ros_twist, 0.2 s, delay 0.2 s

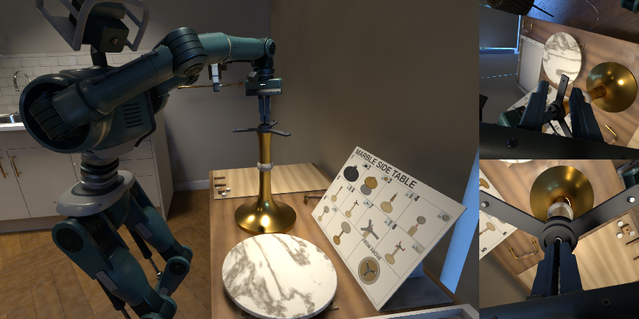R 506 82 382, 3 -2 -100, -99 16 -3, 5. L 339 154 484, 13 -70 -70, -11 69 -71, 26. Base. Camera 496 -785 559, -8 93 -35, 100 8 -4

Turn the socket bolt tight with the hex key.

right_twist: {linear: {x: -0.008, y: 0.000, z: 0.002}, angular: {x: -0.05, y: 0.05, z: 1.86}}
right_gripper: {position: 0.000}
left_twist: {linear: {x: 0.000, y: 0.000, z: 0.000}, angular: {x: 0.00, y: 0.00, z: 0.00}}
left_gripper: {position: 0.026}
cmd_vel: {linear: {x: 0.000, y: 0.000}, angular: {z: 0.00}}
